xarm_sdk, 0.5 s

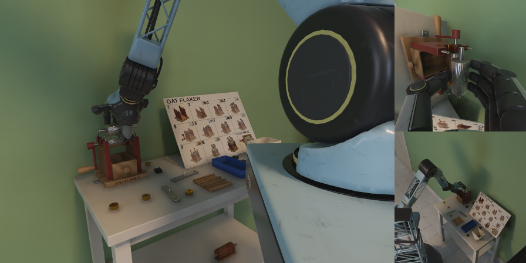R 563 -536 989, 49 -62 -61, 39 -47 79, 33, tips 0 -29 176, 30 27 178, 0 27 178, -30 27 178. Base. Camera 216 295 1155, 9 -97 -22, -100 -9 -4
arm.set_servo_cartesian([563.4, -536.0, 989.4, 127.5, 0.6, 38.9])
arm.set_gripper_position(185)
arm.move_thumb(0.0, -29.1, 176.1)
arm.move_index(30.3, 27.2, 178.0)
arm.move_middle(0.0, 27.3, 177.9)
arm.move_ring(-30.3, 27.2, 178.1)
base.move(0.0, 0.0, 0.0)

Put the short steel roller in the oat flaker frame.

arm.set_servo_cartesian([565.8, -536.6, 970.2, 126.0, -0.1, 39.2])
arm.set_gripper_position(102)
arm.move_thumb(0.0, -0.7, 163.8)
arm.move_index(30.3, 11.5, 173.2)
arm.move_middle(0.0, 12.7, 173.7)
arm.move_ring(-30.3, 12.5, 173.7)
base.move(-0.1, 0.0, 0.0)
